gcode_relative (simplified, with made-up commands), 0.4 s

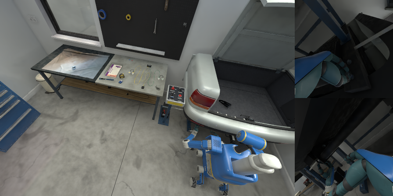R 346 47 98, 12 99 0, 99 -12 0, 96, tips 15 -12 123, 21 106 124, 4 106 125. L 451 245 167, 0 1 100, -94 34 0, 9, tips 15 -34 124, 23 -58 125, 6 -58 124. Base. Camera -492 951 1705, 62 7 -78, 21 -98 8

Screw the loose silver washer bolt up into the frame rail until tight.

T2 G91 G1 X1.0 Y0.0 Z0.5 A0.0 B0.0 C48.5 S0.0
T2 M100 (thumb) -0.9 -3.9 -1.5
T2 M100 (index) -0.7 3.4 -1.5
T2 M100 (middle) 0.1 1.0 -0.1
